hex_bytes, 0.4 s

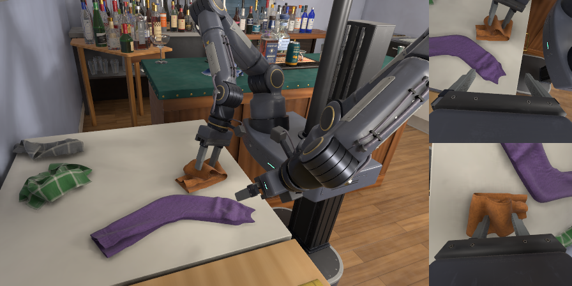R -7 481 712, -26 93 -27, -66 -37 -65, 49. L 128 413 522, -33 74 58, 87 0 50, 110. Base. Camera 1301, 2 49 87, 100 -4 0

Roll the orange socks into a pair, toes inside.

8068018347F07F37FDBD2800800800800800800000800800800
